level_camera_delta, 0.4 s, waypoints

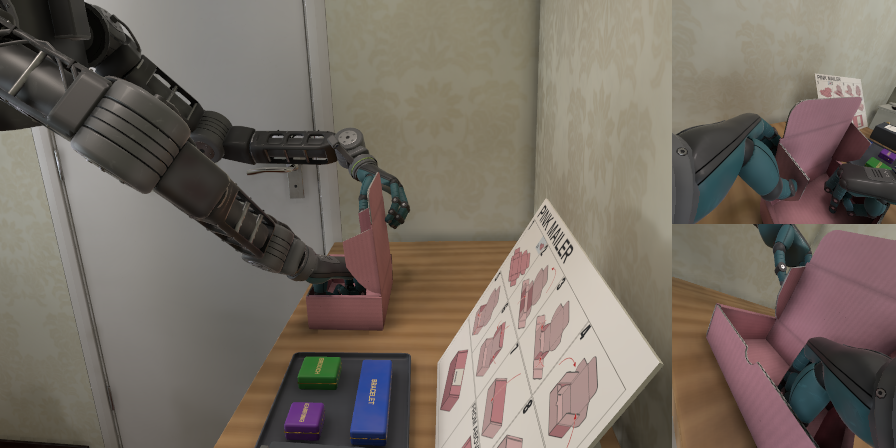R -11 449 960, 21 96 18, 88 -26 39, 0, tips 21 44 80, 17 48 124, 6 44 75, -10 40 66. L 63 313 1071, -23 72 -65, -90 10 43, 37, tips 14 -22 124, 21 -73 125, 4 -75 125, -12 -74 121. Base. Camera 1283, -2 28 96, 100 7 0

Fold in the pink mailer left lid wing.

R492514499499500502500t500499500i500502500m500500500r500500500 L499501484500496500480t502486498i500510499m500506499r500507500 B500500500
